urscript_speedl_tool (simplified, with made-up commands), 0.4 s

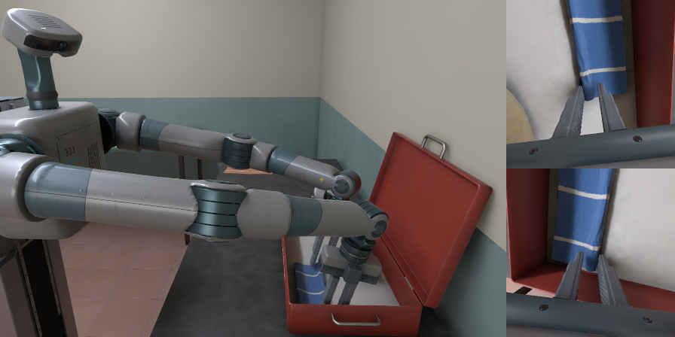R 180 592 681, -24 97 3, 97 24 -5, 25. L 190 593 892, -24 97 0, -97 -24 5, 24. Base. Camera 625, 0 31 95, 100 1 0

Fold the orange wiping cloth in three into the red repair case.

right: speedl(in_tool([0.000, 0.026, -0.015, -0.16, 0.00, 0.00]), a=5)
right: rq_move(199)
left: speedl(in_tool([0.002, -0.025, -0.016, 0.17, 0.00, 0.02]), a=5)
left: rq_move(202)
set_base([0.000, 0.000, 0.000])
